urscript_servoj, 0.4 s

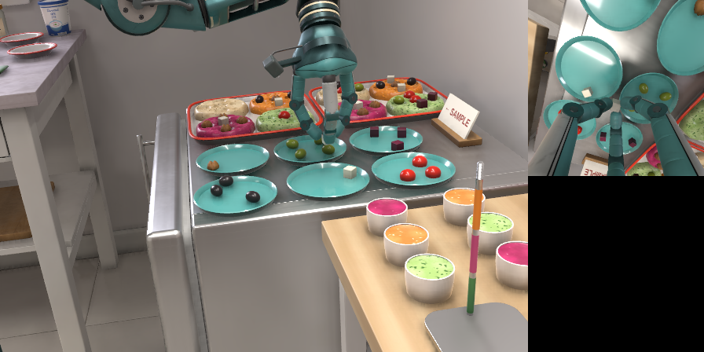R joints -23 42 59 -41 -105 -87, 573 132 912, 1 0 -100, -19 98 0, 14, tips 0 -15 153, 14 8 153, -12 7 152. Torso joints 727. Base. Camera 601 -752 1235, -14 90 -41, 99 11 -8
servoj([-0.3978, 0.7280, 1.0263, -0.7124, -1.8331, -1.5238])
rq_move(231)
set_thumb([0.000, -0.015, 0.153])
set_index([0.014, 0.008, 0.153])
set_middle([-0.012, 0.007, 0.152])
set_torso([0.727])
set_base([0.000, 0.000, 0.0000])

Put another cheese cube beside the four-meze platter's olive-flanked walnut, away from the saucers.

servoj([-0.5605, 0.6803, 1.1180, -0.7185, -1.7665, -1.6565])
rq_move(254)
set_thumb([0.000, -0.010, 0.151])
set_index([0.008, 0.005, 0.150])
set_middle([-0.009, 0.005, 0.150])
set_base([0.000, 0.000, 0.0002])
